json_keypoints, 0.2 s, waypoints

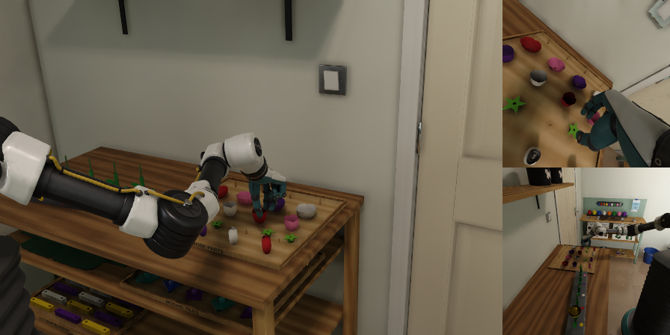R 463 -620 85, 0 0 -100, 87 -49 0, 31, tips 14 24 125, 24 70 126, 6 69 125, -10 40 66, -21 39 60. Base. Camera -790 -646 693, 93 4 -37, 2 -100 -5
{"arm": {"points": [463.1, -619.8, 204.9, 440.5, -607.3, 85.0, 484.8, -632.1, 84.8], "thumb": [14.5, 23.8, 124.6], "index": [23.5, 69.6, 125.7], "middle": [6.0, 69.4, 125.5], "ring": [-9.8, 40.1, 65.9], "little": [-21.5, 39.2, 59.7]}, "base": [0.0, 0.0, 0.000]}

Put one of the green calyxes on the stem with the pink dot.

{"arm": {"points": [459.5, -626.9, 190.0, 437.0, -615.4, 70.0, 481.4, -639.9, 70.1], "thumb": [14.5, 23.0, 124.6], "index": [23.6, 69.6, 125.8], "ring": [-9.8, 40.0, 65.9], "little": [-21.3, 39.3, 59.7]}}
